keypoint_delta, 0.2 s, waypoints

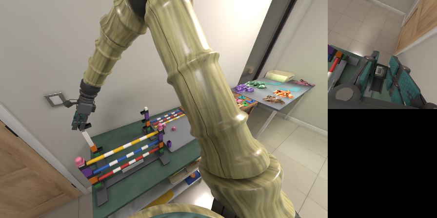R -461 409 433, -44 84 -32, -59 -1 81, 26. Base. Camera 744, 0 57 82, 100 0 0

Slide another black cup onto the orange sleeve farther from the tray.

R499511498496500506504500495 B500500500
